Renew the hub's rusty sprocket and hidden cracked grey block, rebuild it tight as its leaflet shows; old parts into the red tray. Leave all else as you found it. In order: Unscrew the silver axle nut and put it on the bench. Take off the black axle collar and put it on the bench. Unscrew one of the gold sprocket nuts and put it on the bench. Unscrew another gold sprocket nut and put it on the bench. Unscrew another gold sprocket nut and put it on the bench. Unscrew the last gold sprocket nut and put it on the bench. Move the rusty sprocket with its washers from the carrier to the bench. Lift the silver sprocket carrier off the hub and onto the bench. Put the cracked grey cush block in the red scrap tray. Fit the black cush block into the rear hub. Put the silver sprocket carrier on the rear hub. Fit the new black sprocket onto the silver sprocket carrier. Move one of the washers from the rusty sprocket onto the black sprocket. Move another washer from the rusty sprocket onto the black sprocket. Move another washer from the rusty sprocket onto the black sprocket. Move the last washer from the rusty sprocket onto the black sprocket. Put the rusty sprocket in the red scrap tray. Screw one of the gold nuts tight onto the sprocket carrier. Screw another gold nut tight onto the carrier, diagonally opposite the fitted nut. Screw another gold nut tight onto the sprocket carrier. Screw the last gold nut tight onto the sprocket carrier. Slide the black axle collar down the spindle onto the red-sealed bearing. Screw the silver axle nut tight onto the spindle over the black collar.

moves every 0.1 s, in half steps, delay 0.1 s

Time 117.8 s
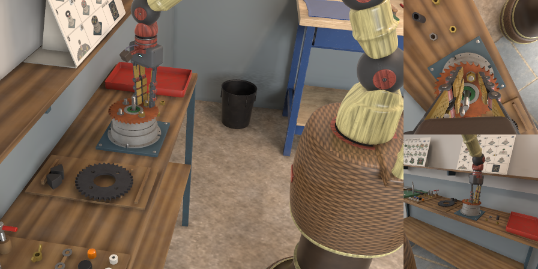C533 R464674562500600499579500439025e544549549

hold
hold
hold
hold
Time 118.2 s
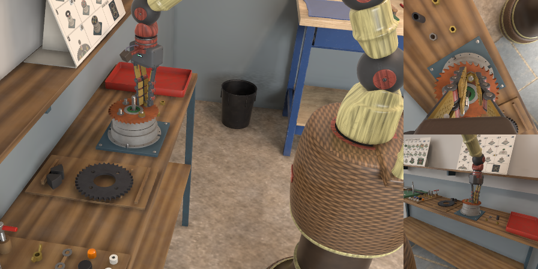C533 R465674562500600499579500439016e544549549

hold
hold
R495502503500452500500
R495502503502406499500
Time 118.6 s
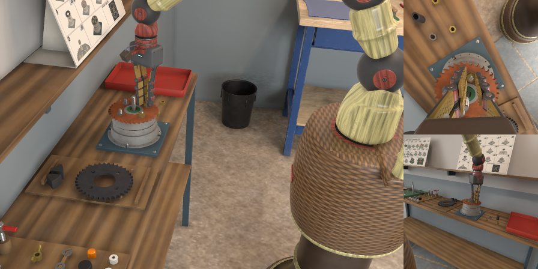C533 R465674562500600499581500442016e544549549

R495502503502390499500
R493502504502390499500
R493502504500390500500
R493502504500390500500
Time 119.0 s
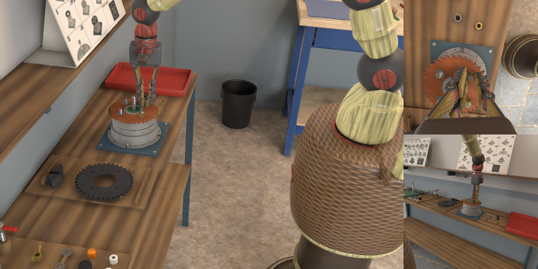C533 R464674562500600500598500520016e544549549

R492502502502390499500
R492502502502390499500
R494502501500390500500
R494504501500390500500
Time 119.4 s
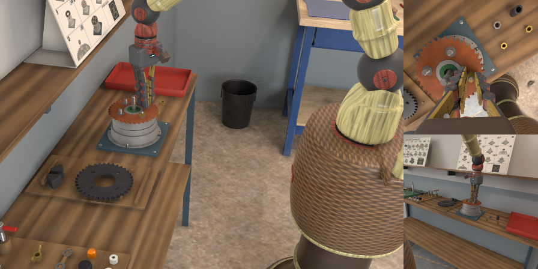C533 R464674562500600500551500586016e544549549

R493502500502390499500
R493502500502390499500
R493504500500390500500
R495504499500390500500
